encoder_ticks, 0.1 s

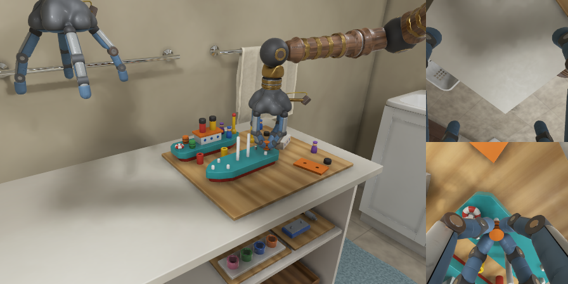R joints 44 70 -104 116 65 -87 -22, 550 -112 99, 0 0 -100, -13 99 0, 18, tips 0 -19 178, 18 0 179, 0 18 179, -19 -1 179. L joints 68 101 -94 107 -80 83 -52, 639 414 347, 0 0 -100, 0 -100 0, 195, tips 0 110 179, 110 0 179, 0 -110 179, -110 0 179. Torso joints 412. Camera -105 504 501, 77 -48 -42, -53 -85 0
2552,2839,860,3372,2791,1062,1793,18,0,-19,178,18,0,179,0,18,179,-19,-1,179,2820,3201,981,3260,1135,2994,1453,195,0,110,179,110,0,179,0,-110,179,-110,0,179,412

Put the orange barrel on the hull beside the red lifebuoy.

2555,2832,849,3366,2779,1070,1790,3,0,-12,174,5,0,173,0,7,173,-7,0,173,2820,3201,981,3261,1135,2994,1453,195,0,110,179,110,0,179,0,-110,179,-110,0,179,412
